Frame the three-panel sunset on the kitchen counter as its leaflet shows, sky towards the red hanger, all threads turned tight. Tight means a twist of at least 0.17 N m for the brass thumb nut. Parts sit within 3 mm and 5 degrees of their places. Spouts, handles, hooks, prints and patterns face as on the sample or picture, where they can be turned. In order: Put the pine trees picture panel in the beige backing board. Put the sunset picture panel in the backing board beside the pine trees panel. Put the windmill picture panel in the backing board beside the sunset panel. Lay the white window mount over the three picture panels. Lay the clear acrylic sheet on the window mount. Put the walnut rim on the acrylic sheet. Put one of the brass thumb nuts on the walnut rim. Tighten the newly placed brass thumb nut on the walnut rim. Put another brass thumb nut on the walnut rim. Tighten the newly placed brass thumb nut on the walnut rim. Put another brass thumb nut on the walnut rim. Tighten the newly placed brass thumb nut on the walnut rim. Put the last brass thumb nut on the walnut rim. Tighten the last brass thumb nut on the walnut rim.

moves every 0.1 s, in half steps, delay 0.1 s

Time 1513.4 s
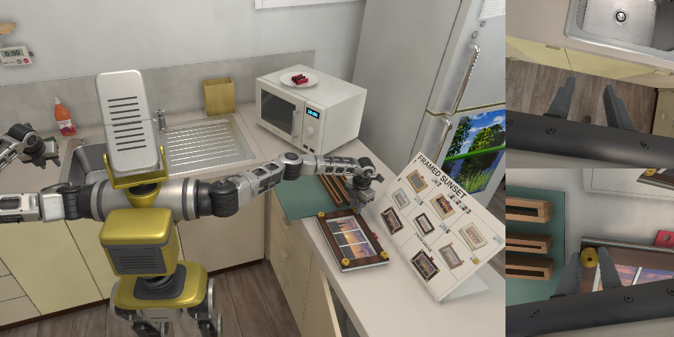C537 R595745496501600501551500414024e524680486 L308685499486587547596500527040e292654407

hold
hold
hold
R500506500500510500500
R500508500500518500500
R500508500501522502500
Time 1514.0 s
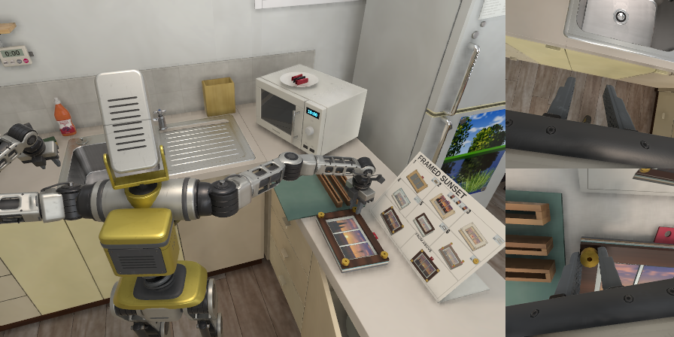C537 R595745496501600501547500412024e524680486 L308685499486587547596500527040e292654407

R500508500499520503500
R500508500498514501500
R500506500500506500500
hold
hold
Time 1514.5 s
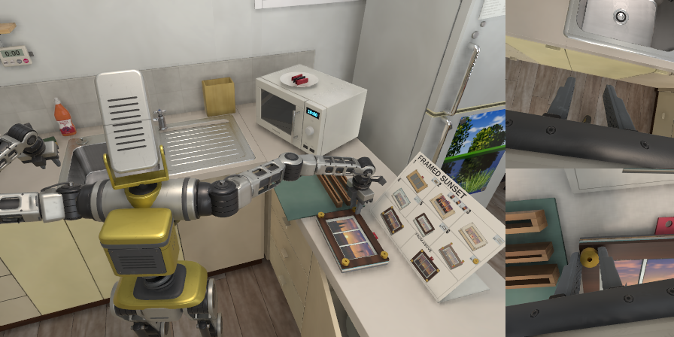C537 R595745496500600500537500407024e524680486 L308685499486587547596500528040e292654407

R500506500500500500510
hold
hold
R500496500
R500490500
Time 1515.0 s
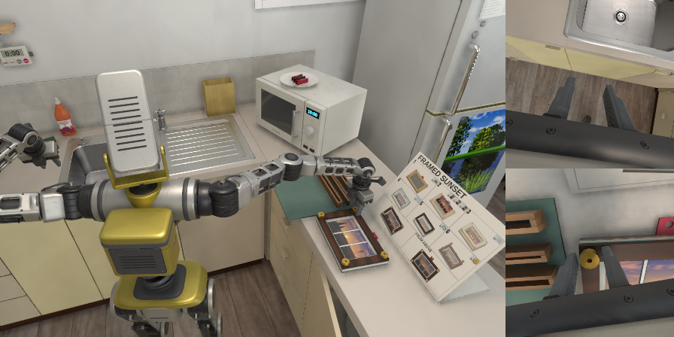C537 R595746496500600500536500407034e524681486 L308685499486587547596500528040e292654407

R500480500
R496470500499496503540
R482456499496488506540e492470512
R468444501493478509537
R451436502491464515500
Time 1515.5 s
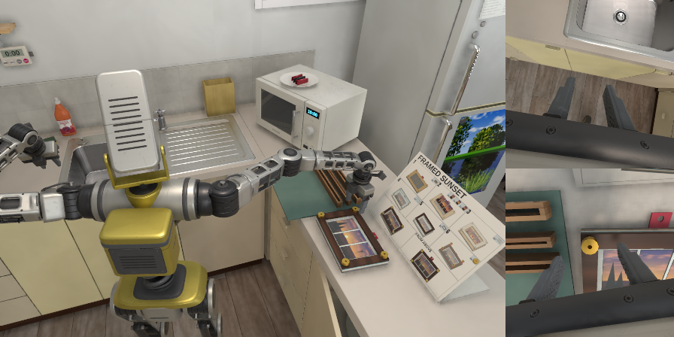C537 R593737496497600498542500409080e523677488 L308685499486587547596500527040e292654407

R436434504489450520500
R423438509488438523500
R417442514491430524500e447474538
R415452521493428525500e442476536
R420460526497426523500e443480533
